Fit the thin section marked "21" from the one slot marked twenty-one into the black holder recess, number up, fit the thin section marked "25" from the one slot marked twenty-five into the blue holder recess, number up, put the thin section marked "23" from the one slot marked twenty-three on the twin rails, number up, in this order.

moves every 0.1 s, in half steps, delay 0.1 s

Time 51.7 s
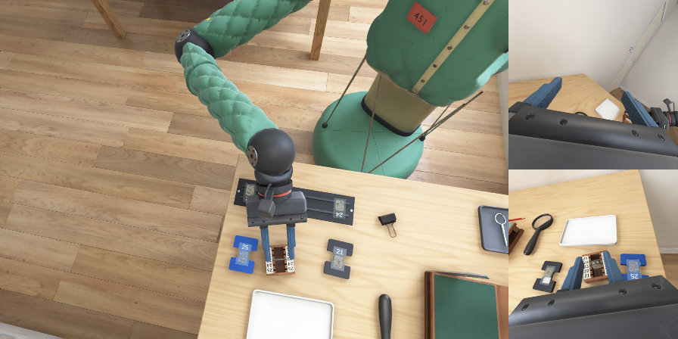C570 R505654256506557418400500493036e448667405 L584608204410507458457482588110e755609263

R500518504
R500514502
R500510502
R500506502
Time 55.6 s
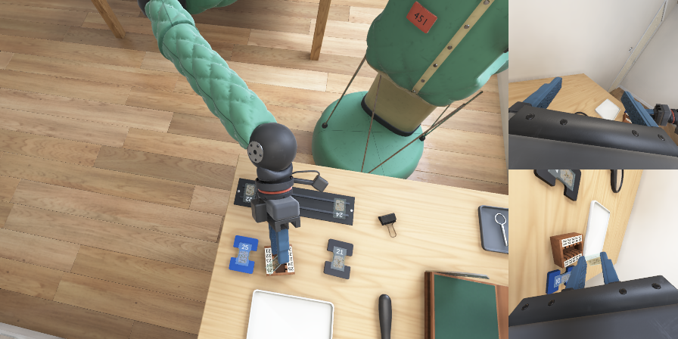C570 R505649256505557418540424449026e437627409 L584608204410507458457482588110e755608263

R501498514503468548500
R504498526509480533500e502450496
R508498541515486527500e502448500
R511498555515488527500e499452512
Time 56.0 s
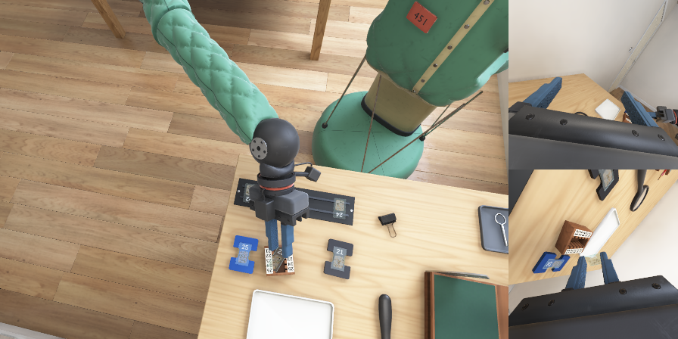C570 R505649259503562421573445460026e437615410 L584608204410507458457482588110e755608263

R515504573514486525500
R518508587514486525500
R519514591516486525500
R518522589516486525500
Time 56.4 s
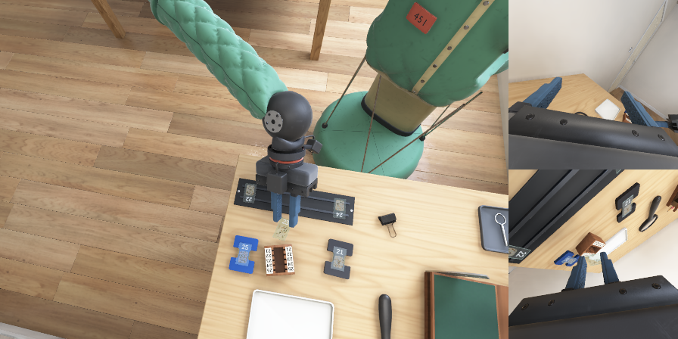C570 R509650276498570428586465464026e436606416 L584607204410507458457482588110e755609263

R515530577516484523500e500480520
R512536563516482523500e501478512
R508538543518482522500e503482492
R505536528518484522500e504490478
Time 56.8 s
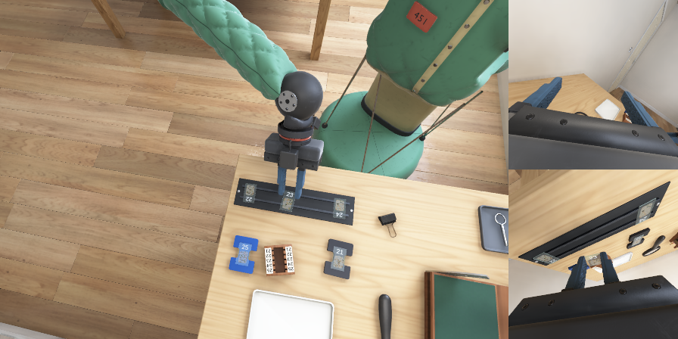C570 R511658291494577436595485472026e436600423 L584608204410507458457482588110e755608263

R503528516514486519500e506486473
R503520508511488513500e506488475
R500506504507494507500
hold
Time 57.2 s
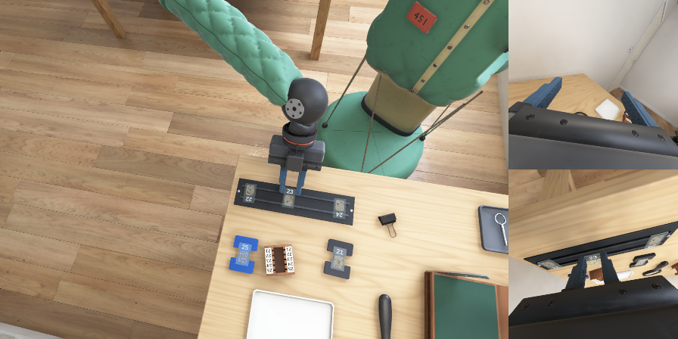C570 R512664293490582443598499481026e437597419 L584608204410507458457482588110e755608262

hold
hold
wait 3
R502502502
R502508502500502500500
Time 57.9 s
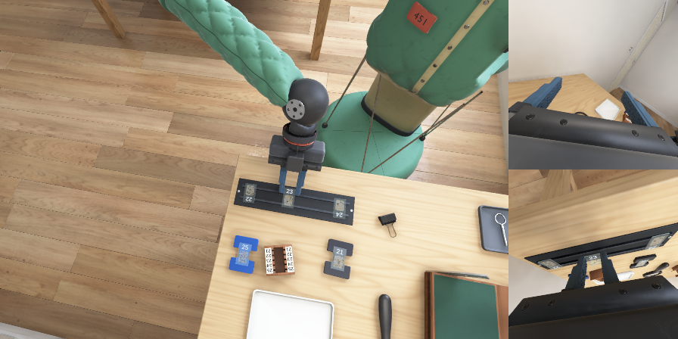C570 R512663293489582444598500481026e437597418 L584608204410507458457482588110e755609263

R500510502
R500508502
R500504502
R500502502
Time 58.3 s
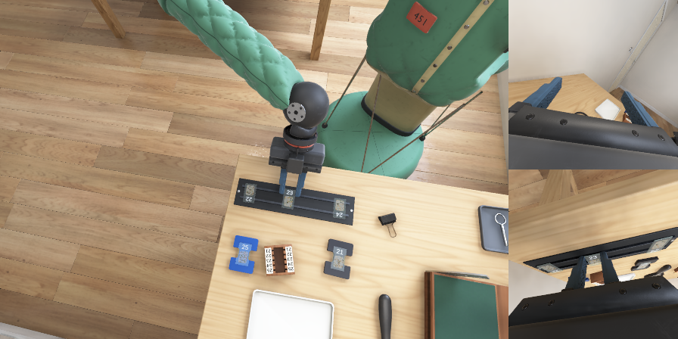C570 R512666293489582444598500480026e437598418 L584608204410507458457482588110e755609263

hold
hold
R500498502500500500510
R500498502500500500509
